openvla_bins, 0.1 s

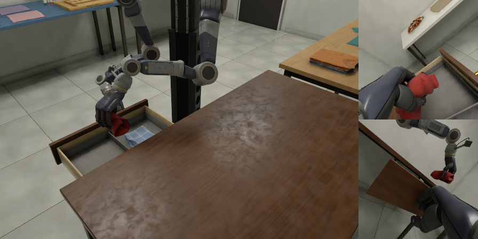R -294 -18 1390, 29 96 6, 38 -5 -92, 22, tips 15 28 124, 21 65 125, 4 65 125, -12 66 122, -28 68 109. L -283 8 1081, -4 84 54, 72 -35 60, 20, tips 16 -28 125, 21 -62 125, 4 -63 125, -13 -57 122, -28 -58 109. Base. Camera 835, -1 -81 -59

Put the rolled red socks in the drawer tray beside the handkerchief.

128 128 128 128 128 128 59 128 128 128 128 128 128 128 128 128 128 128 128 128 128 128 127 140 136 128 128 128 42 128 128 128 128 128 128 128 128 128 128 128 128 128 128 128 128 128 128
